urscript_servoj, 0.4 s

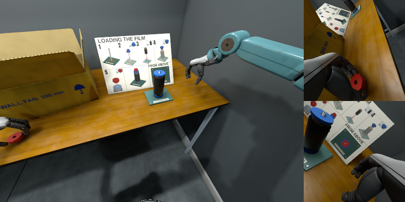R joints 112 30 -91 66 93 -58 4, 698 -152 102, 0 0 -100, 84 54 0, 50, tips 15 14 125, 21 79 125, 4 80 126. L joints 137 126 -106 109 99 -77 -50, 324 555 22, 7 10 -99, -85 53 0, 45, tips 16 -15 124, 21 -75 125, 4 -76 125. Torso joints 188. Base. Camera 203 10 394, 71 8 -69, 12 -99 0
servoj([1.9464, 0.5157, -1.5931, 1.1525, 1.6180, -1.0132, 0.0755]) # right
rq_move(121) # right
set_thumb([0.015, 0.014, 0.125]) # right
set_index([0.021, 0.079, 0.125]) # right
set_middle([0.004, 0.080, 0.126]) # right
servoj([2.3873, 2.1986, -1.8466, 1.9049, 1.7265, -1.3398, -0.8693]) # left
rq_move(134) # left
set_thumb([0.016, -0.015, 0.124]) # left
set_index([0.021, -0.075, 0.125]) # left
set_middle([0.004, -0.076, 0.125]) # left
set_torso([0.188])
set_base([0.000, 0.000, 0.0000])

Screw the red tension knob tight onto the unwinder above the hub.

set_thumb([0.015, 0.013, 0.124]) # right
set_index([0.021, 0.080, 0.125]) # right
set_middle([0.004, 0.080, 0.125]) # right
servoj([2.3870, 2.1985, -1.8451, 1.9047, 1.7272, -1.3408, -0.8698]) # left
rq_move(193) # left
set_thumb([0.015, -0.017, 0.125]) # left
set_index([0.021, -0.070, 0.125]) # left
set_middle([0.004, -0.067, 0.125]) # left
set_base([0.000, 0.000, -0.0001])
